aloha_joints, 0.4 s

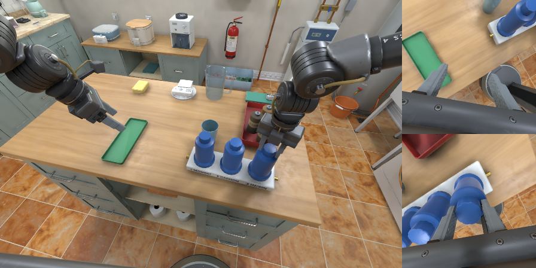R joints 117 22 -126 116 -58 12 -152, 477 -185 180, 0 0 -100, -48 -88 0, 44. L joints 114 61 -100 125 -67 9 107, 485 295 269, 27 -33 -90, -77 -64 0, 74. Torso joints 844. Base. Head 5 49. Camera 128 7 637, 65 6 -75, 9 -100 0
[1.983, 1.066, -1.751, 2.179, -1.175, 0.149, 1.871, 0.67, 2.047, 0.386, -2.193, 2.017, -1.005, 0.218, -2.653, 0.40, 0.844, 0.000, 0.000, 0.000, 0.086, 0.853]

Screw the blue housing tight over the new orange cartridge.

[1.984, 1.066, -1.750, 2.181, -1.175, 0.149, 1.873, 0.67, 2.044, 0.389, -2.186, 2.020, -1.012, 0.215, -2.577, 0.28, 0.844, 0.000, 0.000, 0.000, 0.085, 0.853]
